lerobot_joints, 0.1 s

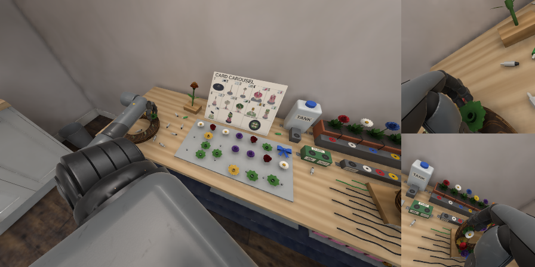R joints 29 79 2 127 74 -93 43, 520 -312 419, 0 0 -100, 100 0 0, 96, tips 17 -13 122, 29 106 123, 6 107 125, -18 107 121. L joints -23 47 31 87 46 -53 10, 343 731 63, 1 0 -100, -80 -60 -1, 51, tips 17 -12 123, 27 -80 125, 6 -79 125, -13 -41 62. Torso joints 718. Base. Head 45 50. Camera 105 55 649, 46 46 -77, 71 -71 0
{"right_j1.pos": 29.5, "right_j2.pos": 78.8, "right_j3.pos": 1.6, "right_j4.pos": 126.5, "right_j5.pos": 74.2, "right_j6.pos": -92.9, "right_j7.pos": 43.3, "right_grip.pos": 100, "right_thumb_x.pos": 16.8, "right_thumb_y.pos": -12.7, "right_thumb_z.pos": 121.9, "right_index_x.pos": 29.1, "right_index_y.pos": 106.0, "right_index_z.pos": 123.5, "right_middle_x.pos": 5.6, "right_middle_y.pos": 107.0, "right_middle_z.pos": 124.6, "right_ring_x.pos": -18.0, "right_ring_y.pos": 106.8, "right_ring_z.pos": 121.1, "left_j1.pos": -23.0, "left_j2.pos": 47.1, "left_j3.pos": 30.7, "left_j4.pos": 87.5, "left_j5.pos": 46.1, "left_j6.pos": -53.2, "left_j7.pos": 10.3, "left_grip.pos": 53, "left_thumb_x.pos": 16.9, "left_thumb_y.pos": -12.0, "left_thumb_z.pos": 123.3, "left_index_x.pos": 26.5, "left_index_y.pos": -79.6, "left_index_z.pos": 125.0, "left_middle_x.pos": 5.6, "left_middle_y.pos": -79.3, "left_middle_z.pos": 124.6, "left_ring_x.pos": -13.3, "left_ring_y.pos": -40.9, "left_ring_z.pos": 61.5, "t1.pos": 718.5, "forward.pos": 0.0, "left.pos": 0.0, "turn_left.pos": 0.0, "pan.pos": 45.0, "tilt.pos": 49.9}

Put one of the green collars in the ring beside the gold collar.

{"right_j1.pos": 29.5, "right_j2.pos": 78.8, "right_j3.pos": 1.6, "right_j4.pos": 126.5, "right_j5.pos": 74.2, "right_j6.pos": -92.9, "right_j7.pos": 43.3, "right_grip.pos": 100, "right_thumb_x.pos": 16.8, "right_thumb_y.pos": -12.7, "right_thumb_z.pos": 121.9, "right_index_x.pos": 29.1, "right_index_y.pos": 105.9, "right_index_z.pos": 123.5, "right_middle_x.pos": 5.6, "right_middle_y.pos": 107.0, "right_middle_z.pos": 124.6, "right_ring_x.pos": -18.0, "right_ring_y.pos": 106.8, "right_ring_z.pos": 121.1, "left_j1.pos": -22.1, "left_j2.pos": 46.8, "left_j3.pos": 29.3, "left_j4.pos": 85.8, "left_j5.pos": 45.3, "left_j6.pos": -52.4, "left_j7.pos": 10.1, "left_grip.pos": 38, "left_thumb_x.pos": 17.0, "left_thumb_y.pos": -15.1, "left_thumb_z.pos": 123.1, "left_index_x.pos": 26.6, "left_index_y.pos": -77.8, "left_index_z.pos": 124.9, "left_middle_x.pos": 5.6, "left_middle_y.pos": -77.2, "left_middle_z.pos": 124.3, "left_ring_x.pos": -13.1, "left_ring_y.pos": -41.0, "left_ring_z.pos": 61.8, "t1.pos": 718.5, "forward.pos": 0.0, "left.pos": 0.0, "turn_left.pos": 0.0, "pan.pos": 44.9, "tilt.pos": 49.9}
